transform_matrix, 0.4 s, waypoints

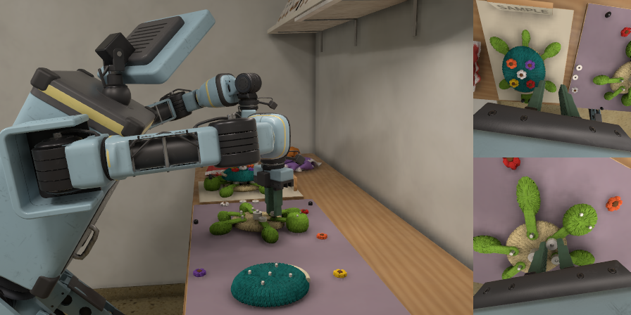R 533 33 63, 1 -1 -100, 54 -84 1, 20. L 506 373 192, -1 -1 -100, -13 -99 1, 28. Base. Camera 353 -1102 440, 7 98 -19, 100 -8 -3
right matrix: 0.840 0.542 0.007 0.533 0.542 -0.840 -0.009 0.033 0.000 0.012 -1.000 0.063; gripper: 0.020
left matrix: 0.992 -0.126 -0.005 0.506 -0.126 -0.992 -0.010 0.373 -0.004 0.010 -1.000 0.192; gripper: 0.028
base: 0.000 0.000 0.000

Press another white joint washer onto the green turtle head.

right matrix: 0.840 0.542 0.007 0.533 0.542 -0.840 -0.009 0.033 0.001 0.012 -1.000 0.049; gripper: 0.000
